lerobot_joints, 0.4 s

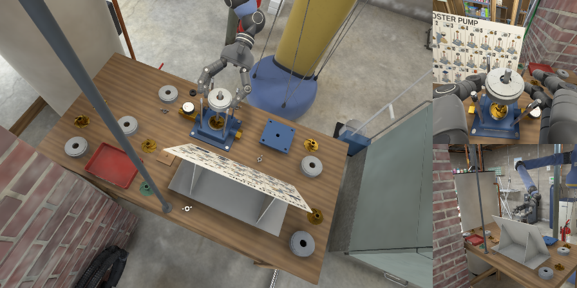R joints 87 29 -124 101 2 -59 -162, 949 -35 221, 89 15 -42, 20 -98 9, 81, tips 0 -48 176, 15 66 178, -15 46 179. Torso joints 880. Base. Camera 1378 186 900, -37 -19 -91, -55 83 6
{"j1.pos": 86.6, "j2.pos": 28.7, "j3.pos": -124.4, "j4.pos": 101.1, "j5.pos": 2.2, "j6.pos": -58.6, "j7.pos": -161.7, "grip.pos": 53, "thumb_x.pos": 0.0, "thumb_y.pos": -47.5, "thumb_z.pos": 176.5, "index_x.pos": 15.2, "index_y.pos": 66.4, "index_z.pos": 178.3, "middle_x.pos": -15.2, "middle_y.pos": 46.4, "middle_z.pos": 178.7, "t1.pos": 880.1, "forward.pos": 0.0, "left.pos": 0.0, "turn_left.pos": 0.0}

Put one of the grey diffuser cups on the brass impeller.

{"j1.pos": 83.7, "j2.pos": 25.2, "j3.pos": -129.9, "j4.pos": 95.9, "j5.pos": 10.6, "j6.pos": -57.6, "j7.pos": -163.6, "grip.pos": 44, "thumb_x.pos": 0.0, "thumb_y.pos": -30.6, "thumb_z.pos": 174.2, "index_x.pos": 15.2, "index_y.pos": 66.7, "index_z.pos": 178.2, "middle_x.pos": -15.2, "middle_y.pos": 24.1, "middle_z.pos": 174.9, "t1.pos": 880.1, "forward.pos": 0.0, "left.pos": 0.0, "turn_left.pos": 0.0}
